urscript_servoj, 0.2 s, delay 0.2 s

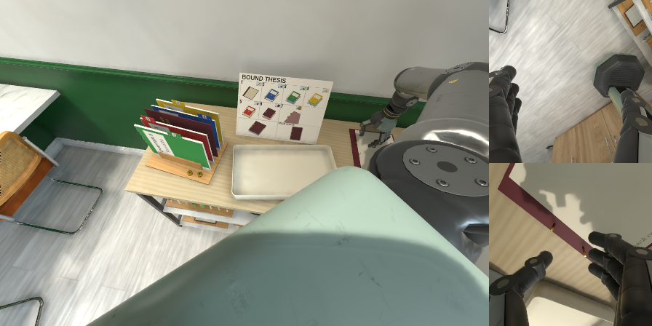R joints 74 79 -124 41 -50 33 -119, 279 -814 881, 0 1 -100, -100 -6 0, 45, tips 0 -32 145, 23 31 146, 0 31 146, -23 31 146. L joints 138 11 120 106 39 35 -121, 389 578 1133, 0 0 -100, 0 -100 0, 126, tips 0 76 145, 23 -74 147, 0 -74 147, -23 -74 147. Torso joints 841. Base. Head -32 58. Camera 112 -38 1553, 45 -27 -85, -52 -85 0
servoj([1.2864, 1.3822, -2.1571, 0.7084, -0.8777, 0.5843, -2.0736]) # right
rq_move(163) # right
set_thumb([0.000, -0.032, 0.145]) # right
set_index([0.023, 0.031, 0.146]) # right
set_middle([0.000, 0.031, 0.146]) # right
set_ring([-0.023, 0.031, 0.146]) # right
servoj([2.4008, 0.1964, 2.0945, 1.8504, 0.6731, 0.6040, -2.1093]) # left
rq_move(0) # left
set_thumb([0.000, 0.076, 0.145]) # left
set_index([0.023, -0.074, 0.147]) # left
set_middle([0.000, -0.074, 0.147]) # left
set_ring([-0.023, -0.074, 0.147]) # left
set_torso([0.841])
set_base([0.000, 0.000, 0.0000])
set_head([-0.5510, 1.0170])

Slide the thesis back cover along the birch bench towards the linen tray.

servoj([1.1332, 1.3126, -2.1463, 0.6320, -0.7422, 0.6670, -1.9758]) # right
rq_move(164) # right
set_index([0.023, 0.030, 0.147]) # right
set_middle([0.000, 0.030, 0.147]) # right
set_ring([-0.023, 0.030, 0.147]) # right
servoj([2.4006, 0.1958, 2.0954, 1.8502, 0.6728, 0.6041, -2.1082]) # left
set_base([0.000, 0.000, 0.0001])
set_head([-0.5487, 1.0173])
